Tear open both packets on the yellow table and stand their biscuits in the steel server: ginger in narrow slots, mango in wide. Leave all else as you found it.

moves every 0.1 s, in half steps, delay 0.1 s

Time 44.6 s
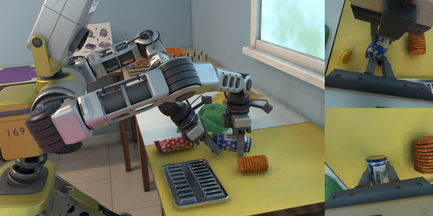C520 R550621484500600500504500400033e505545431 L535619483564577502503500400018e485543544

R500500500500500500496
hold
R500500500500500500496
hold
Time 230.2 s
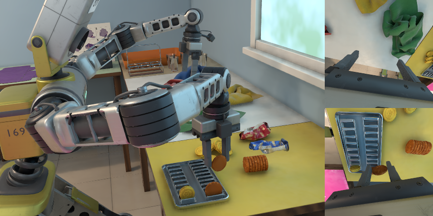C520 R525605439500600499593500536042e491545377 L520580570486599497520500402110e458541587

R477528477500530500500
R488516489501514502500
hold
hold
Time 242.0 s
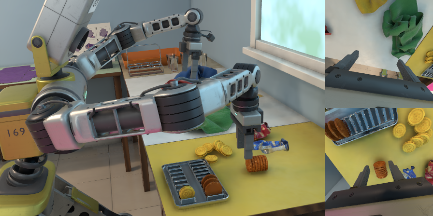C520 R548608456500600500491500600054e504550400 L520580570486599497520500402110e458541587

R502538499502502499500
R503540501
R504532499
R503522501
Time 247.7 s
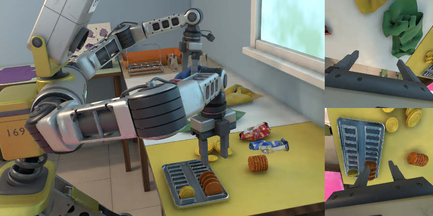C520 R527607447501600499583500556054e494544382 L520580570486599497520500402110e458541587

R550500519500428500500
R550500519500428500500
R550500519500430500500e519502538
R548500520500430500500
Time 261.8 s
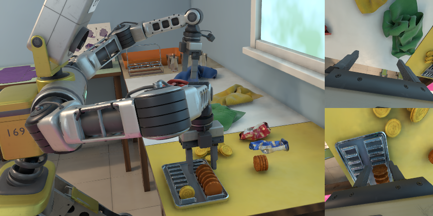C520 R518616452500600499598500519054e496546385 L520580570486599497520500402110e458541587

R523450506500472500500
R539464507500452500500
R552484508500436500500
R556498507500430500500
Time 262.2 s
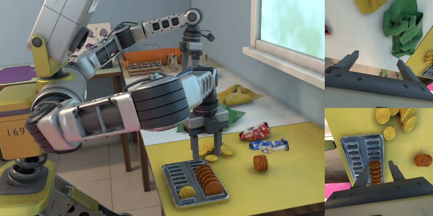C520 R523607453501600500592499539054e496542387 L520580570486599497520500402110e458541587

R558500506500430500500
R558500506500430500500
R558500506500428500500e516508530
R558500506500428500500e516506533
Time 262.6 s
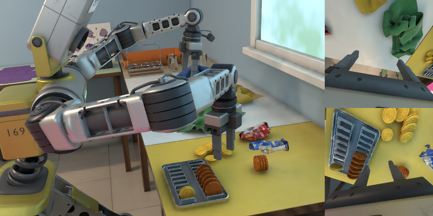C520 R535606454500600500561500579054e500546392 L520580570486599497520500402110e458541587

R556500507500430500500
R556502507500432500500
R553504507499436498500
R541506503501454497500
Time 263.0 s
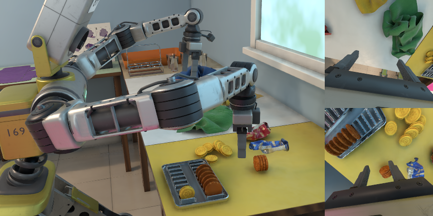C520 R547606456499600500514500599054e503548399 L520580570486599497520500402110e458541587

R526506502502474499500
R513502501500488500500
hold
hold
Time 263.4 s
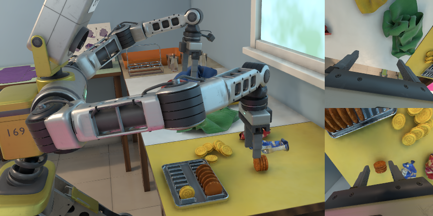C520 R554607457500600500490499600054e505550404 L520580570486599497520500402110e458541587

hold
hold
R502514499499502498500
R503528501499504498500
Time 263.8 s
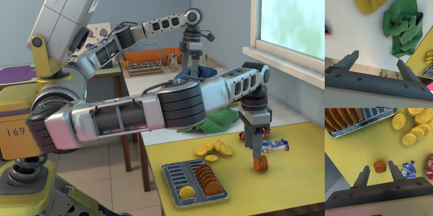C520 R554608457500600500490500600054e505550404 L520580570486599497520500402110e458541587

R503538501500504500500
R503540501
R503534501502502499500
R500524500
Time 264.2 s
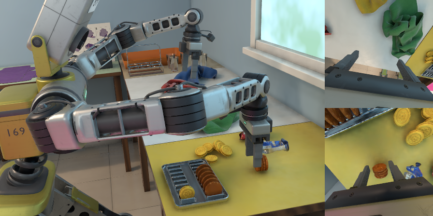C520 R554616457500600500493500600054e505553404 L520580570486599497520500402110e458541587

R500510500
hold
hold
R500500500500500500486
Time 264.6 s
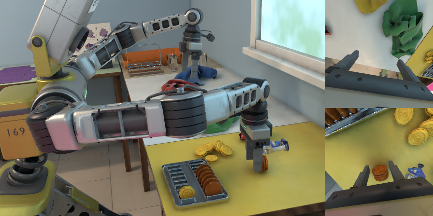C520 R554618457501600500493500600054e505555404 L520580570486599497520500402110e458541587

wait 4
R500500500500500500497
hold
hold
R497488499
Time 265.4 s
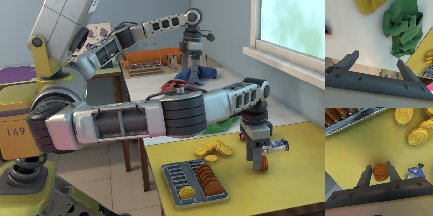C520 R554618457501600500493500600042e505555404 L520580570486599497520500402110e458541587

R493472500498502501500
R484448501498512501500
R472436502500526500500
R458444500500546500500e484460477
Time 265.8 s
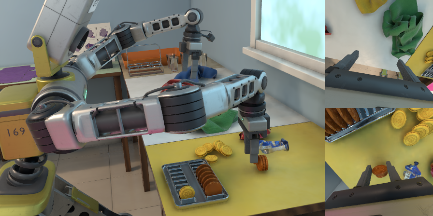C520 R552610457501600500499500600042e505552403 L520580570486599497520500402110e458541587

R448464499501562502500
R447482500501570502500
R447494498499572503500
R447500498498572501500
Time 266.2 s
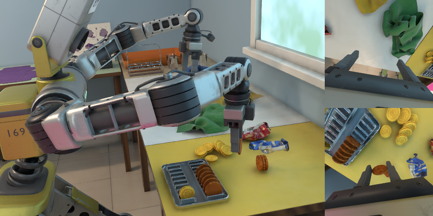C520 R541603457500600500543500590042e502545397 L520580570486599497520500402110e458541587

R447502500500572500500
R447500500500572500500e485482479
R445502501501572502500e486484480
R441514499501568502500e486488480
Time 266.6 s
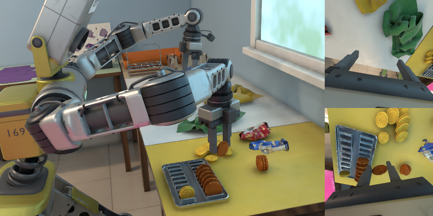C520 R530603457500600500583500556042e499542393 L520580570486599497520500402110e458541587

R440528500500562500500
R450532498500544500500
R466528499500526500500
R483518500501512502500
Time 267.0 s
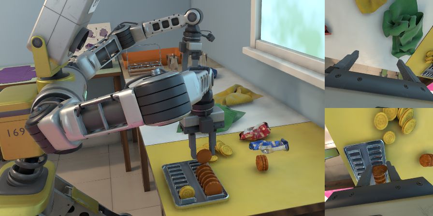C520 R518609456500600500598500521042e497541389 L520580570486599497520500402110e458541587

hold
R500500500
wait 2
R502504499497500499500
R501508497
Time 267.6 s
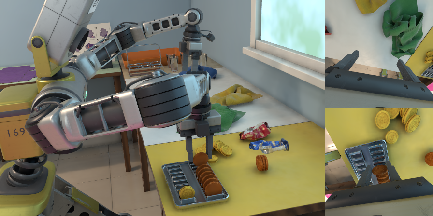C520 R517610456500600500598500518042e497542388 L520580570486599497520500402110e458541587

R501514497
R502518499
R500520500
R500520500
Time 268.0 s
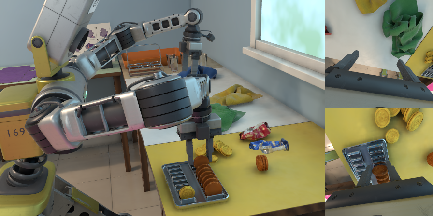C520 R517613456500600499598500518042e497543389 L520580570486599497520500402110e458541587

R500518500
R500516500500500500512
hold
R498500501
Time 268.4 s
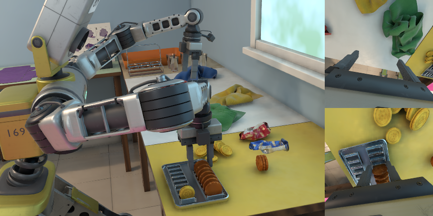C520 R517616456500600499598500518042e498544389 L520580570486599497520500402110e458541587

hold
R500500500
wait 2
R501488502
R502474503500498500500
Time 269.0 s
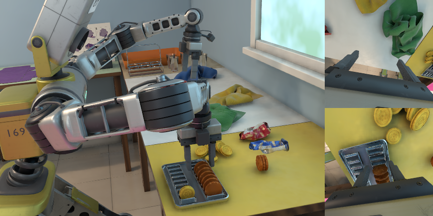C520 R517616456500600499598500518054e498544389 L520580570486599497520500402110e458541587

R512458504500486500500
R524452503500470500500
R541464503500452500500
R554484501500438500500e509502516
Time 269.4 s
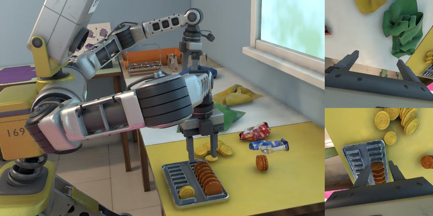C520 R520609457500600499596500528054e497542389 L520580570486599497520500402110e458541587

R560498500500430500500e512510518
R562500498500428500500e514512520
R563500500500428500500
R563500500500430500500
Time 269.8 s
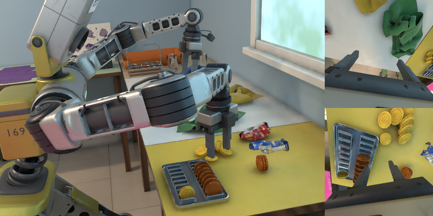C520 R532606457500600500572500570054e500544393 L520580570486599497520500402110e458541587

R562500501500430500500
R560500500499430498500
R562502501501430497500
R559504501500436500500
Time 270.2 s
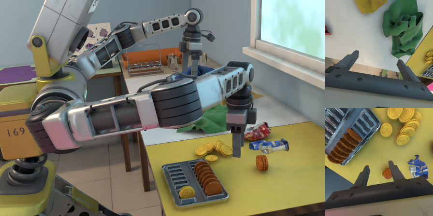C520 R546606457500600500528500596054e503547399 L520580570486599497520500402110e458541587

R543506499500454500500
R527506501500474500500
R514504500499488498500
hold
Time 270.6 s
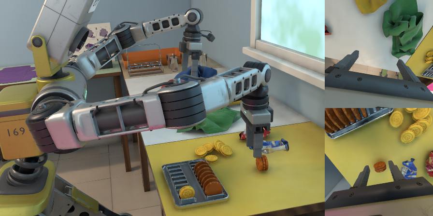C520 R555607457500600500494500600054e505550405 L520580570486599497520500402110e458541587

hold
hold
hold
R500512500502502499500
R501526497
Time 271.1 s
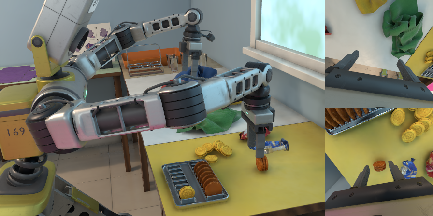C520 R556608457500600500492500600054e505551406 L520580570486599497520500402110e458541587

R501538497501502502500
R502540499
R503534501
R503522501
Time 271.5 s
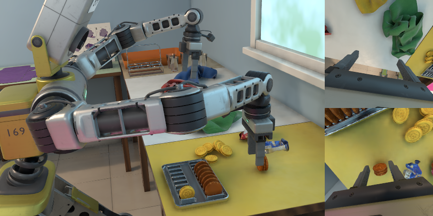C520 R556615457500600500493500600054e506554405 L520580570486599497520500402110e458541587

R500510500
R500504500
hold
R500500500500500500486
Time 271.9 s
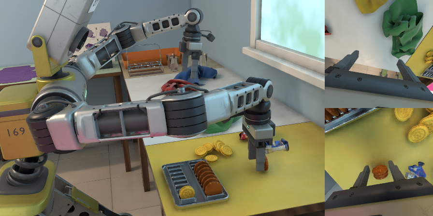C520 R556618457500600500493500600054e506555405 L520580570486599497520500402110e458541587

hold
hold
R500498500500500500497
hold
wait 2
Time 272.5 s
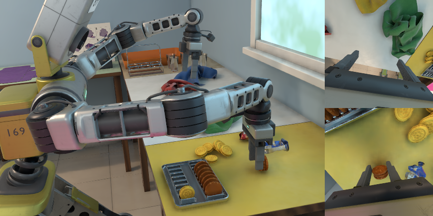C520 R556617457500600500493500600042e506555405 L520580570486599497520500402110e458541587

R498488501
R496472501500502500500
R484450501500514500500e492464491
R471436503500528500500e489460484
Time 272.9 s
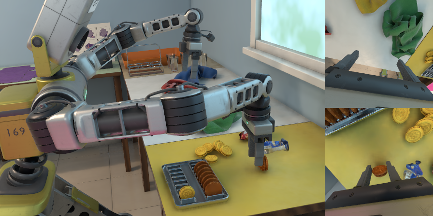C520 R555613457500600501495499600042e506554405 L520580570486599497520500402110e458541587

R455444505500546500500e487464477
R445466504498562501500e485470474
R441486506498572501500
R441494506500574500500
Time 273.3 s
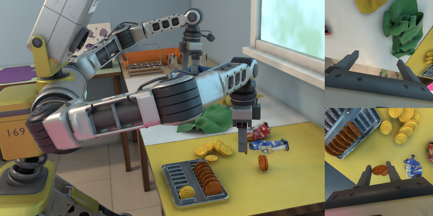C520 R545603458500600500531500595042e503546400 L520580570486599497520500402110e458541587

R441500506500574500500
R441500506501574502500
R441500506501574502500
R441504506500572500500e488480486
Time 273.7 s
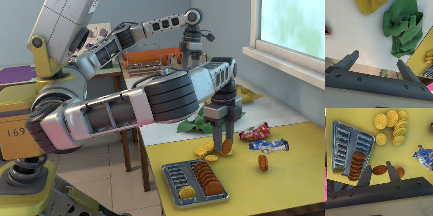C520 R533603459500600500576500565042e500543396 L520580570486599497520500402110e458541587

R439516506500568500500e489484488
R437528507501560502500e493492490
R449532506501542502500
R466526504500522500500
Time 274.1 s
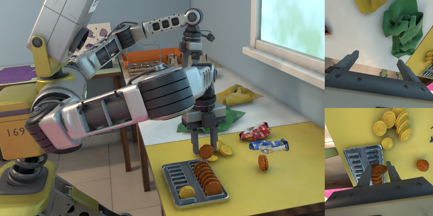C520 R520607461500600500597500524042e498540393 L520580570486599497520500402110e458541587

R481516501500510500500
R493506500
hold
hold
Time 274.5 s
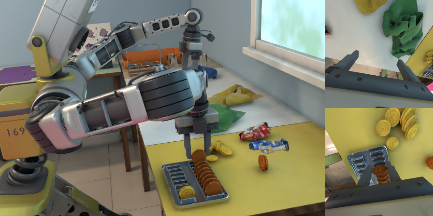C520 R516610461500600500598500517042e498540392 L520580570486599497520500402110e458541587

hold
R502504499
R501508497
R501514497500498500500
R500518500
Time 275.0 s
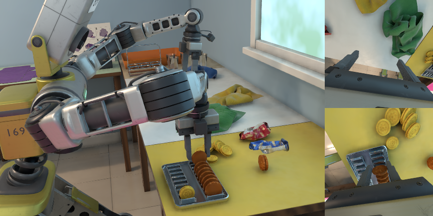C520 R516611460500600500598500518042e498541392 L520580570486599497520500402110e458541587

R500520500
R500520500
R500518500
R500516500498500501512
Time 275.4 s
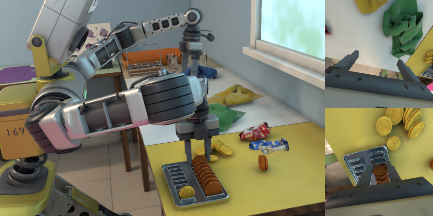C520 R516615460500600500598500518042e499543392 L520580570486599497520500402110e458541587

hold
hold
hold
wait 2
R501488502
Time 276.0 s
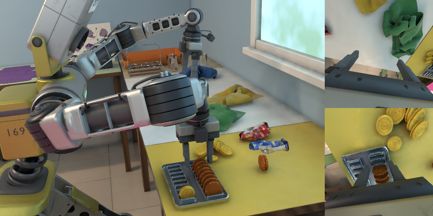C520 R517616460500600499598500518054e499543393 L520580570486599497520500402110e458541587

R502474503500496500500
R511458502500486500500
R524452500500472500500
R545464498500454500500
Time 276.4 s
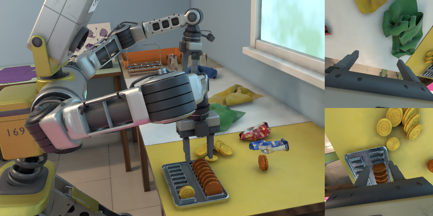C520 R517611461500600499597500523054e499542393 L520580570486599497520500402110e458541587

R560484495500438500500
R566498493501432502500
R568500492500430500500e510510518
R568500492500430500500
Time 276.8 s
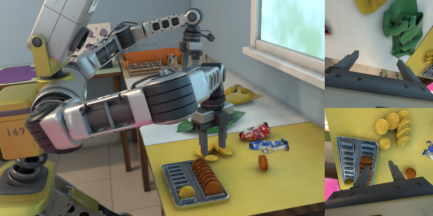C520 R529607460500600500580500559054e500543394 L520580570486599497520500402110e458541587

R569500494500430500500
R566502493500428500500
R566500493499430498500
R566500493501432497500
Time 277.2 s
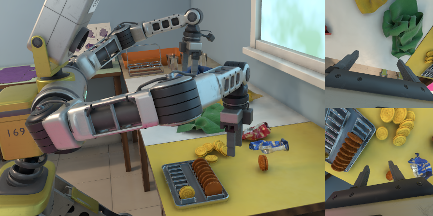C520 R543607459499600500541501591054e503547400 L520580570486599497520500402110e458541587

R563504493501438497500
R547506494500454500500
R529506497500474500500
R514504500499488498500
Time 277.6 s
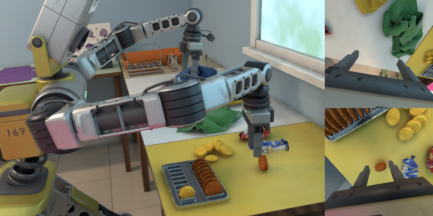C520 R556607457500600500499500600054e505550406 L520580570486599497520500402110e458541587

hold
hold
hold
hold
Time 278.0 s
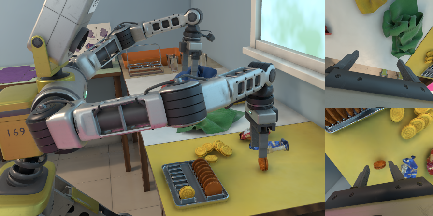C520 R558608457500600500493500600054e506551408 L520580570486599497520500402110e458541587

R500512500
R498526501501498502500
R500536500
R500538500502498499500
R500534500
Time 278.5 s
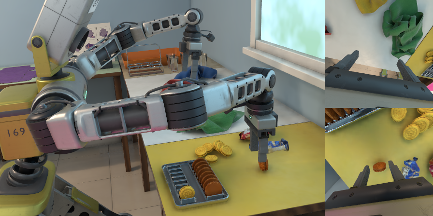C520 R558612457500600500492500600054e506553407 L520580570486599497520500402110e458541587

R503524501
hold
R500502500
hold
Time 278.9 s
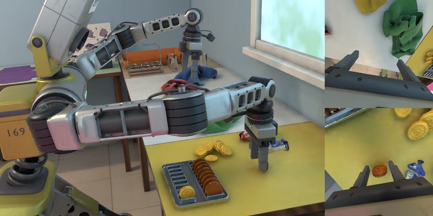C520 R558618457500600500492500600054e506556407 L520580570486599497520500402110e458541587

R500500500500500500486
hold
hold
R500500500500500500497
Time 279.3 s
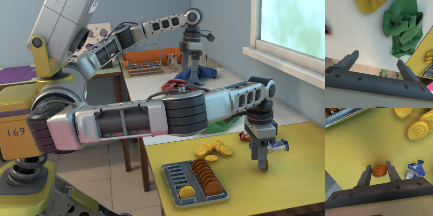C520 R558618457500600500492500600042e506556407 L520580570486599497520500402110e458541587

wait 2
R500486500
R496470501500502500500
R482448503500514500500
R466436504499528503500e489460484
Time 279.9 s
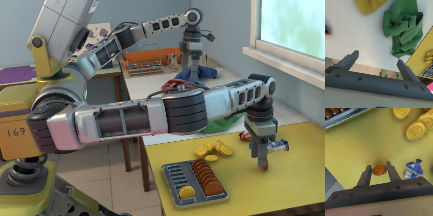C520 R558614457500600500492500600042e506554407 L520580570486599497520500402110e458541587

R451444510499548503500e485456479
R440466512498564501500
R437486512500572500500
R437496512501574502500
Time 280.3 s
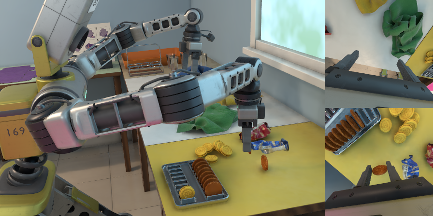C520 R548604459500600500525500597042e503546402 L520580570486599497520500402110e458541587

R436500513501576502500
R436500513500576500500
R436500513500574500500e488480486
R436502513501574502500e489478491
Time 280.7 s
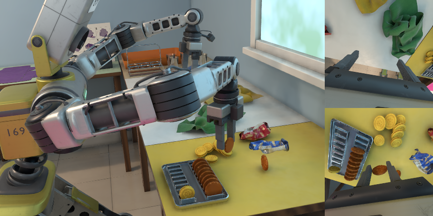C520 R534603462500600500572500570042e501543398 L520580570486599497520500402110e458541587

R434514514501568502500e491484494
R433528512500558500500e495492496
R446534510500540500500e499498498
R464528508501522502500
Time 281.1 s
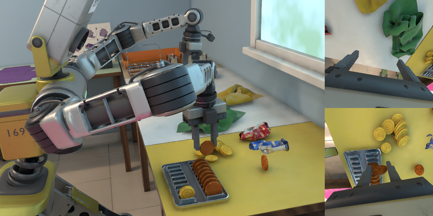C520 R520606464500600500596500528042e499539396 L520580570486599497520500402110e458541587

R483516504
R496506501500502500500
hold
hold
